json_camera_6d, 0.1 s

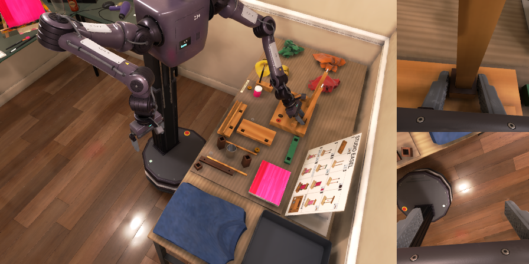R -190 27 1043, -3 60 80, -70 56 -45, 110. L 597 -68 1537, 66 69 31, -46 70 -55, 37. Base. Camera 2000, 3 -61 -80
{"right": {"position": [-0.190, 0.027, 1.043], "rotation": [0.715, 0.571, -0.404, -0.699, 0.556, -0.450], "gripper": 0.110}, "left": {"position": [0.597, -0.068, 1.537], "rotation": [0.596, -0.214, -0.774, -0.463, 0.695, -0.549], "gripper": 0.037}, "base": [0.000, 0.000, 0.000]}

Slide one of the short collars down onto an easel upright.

{"right": {"position": [-0.190, 0.027, 1.043], "rotation": [0.715, 0.571, -0.404, -0.698, 0.556, -0.450], "gripper": 0.110}, "left": {"position": [0.595, -0.069, 1.536], "rotation": [0.595, -0.211, -0.776, -0.465, 0.697, -0.546], "gripper": 0.046}, "base": [0.000, 0.000, 0.000]}
